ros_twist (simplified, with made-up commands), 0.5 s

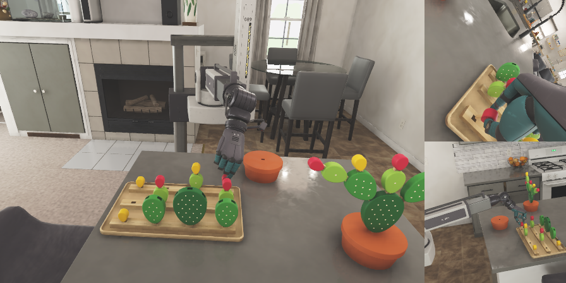R 755 -49 72, -4 -26 -96, 99 -15 0, 0, tips 16 33 122, 17 61 122, 7 32 72, -8 28 66, -17 31 57. Base. Camera 1416 -187 507, -89 12 -43, 13 99 2

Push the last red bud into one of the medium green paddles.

twist: {linear: {x: 0.086, y: -0.124, z: 0.112}, angular: {x: -0.23, y: 0.04, z: -0.01}}
gripper: {position: 0.000}
thumb: {thumb_x: 0.000, thumb_y: 0.000, thumb_z: 0.000}
index: {index_x: 0.000, index_y: 0.000, index_z: 0.000}
middle: {middle_x: 0.000, middle_y: 0.002, middle_z: -0.003}
ring: {ring_x: 0.000, ring_y: 0.002, ring_z: -0.002}
little: {little_x: 0.000, little_y: 0.000, little_z: 0.000}
cmd_vel: {linear: {x: 0.000, y: 0.000}, angular: {z: 0.000}}
